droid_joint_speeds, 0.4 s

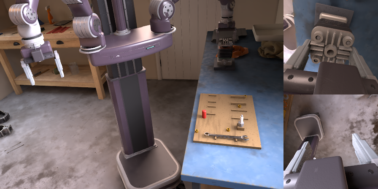R joints 42 15 -2 123 0 44 -42, 300 -405 366, 0 0 -100, 0 -100 0, 94. L joints 97 58 -2 94 0 31 44, 5 637 168, 0 -1 -100, 62 78 0, 86. Torso joints 856. Base. Camera 1156 -324 706, -82 26 -51, 37 92 -13

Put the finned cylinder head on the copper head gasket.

[0.00, 0.00, 0.00, 0.00, 0.00, 0.00, 0.00, 0.00, 0.00, 0.08, 0.03, -0.05, 0.00, -0.06, 0.00, 0.20, 0.000, 0.000, 0.000, 0.000]
